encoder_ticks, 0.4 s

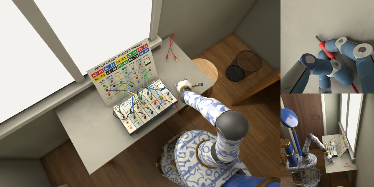R joints -31 17 -37 135 -87 21 -51, 483 -153 10, 43 -53 -73, -46 56 -69, 16, tips 0 28 102, 9 0 142, -11 0 143. Torso joints 329. Base. Camera 267 357 995, 30 -22 -93, -58 -82 1
1700,2238,1625,3580,1054,2285,1471,16,0,28,102,9,0,142,-11,0,143,329,0,0,2048

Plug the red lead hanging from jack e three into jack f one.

1708,2212,1634,3567,1134,2302,1376,22,0,28,102,-18,6,128,8,8,136,329,0,0,2048
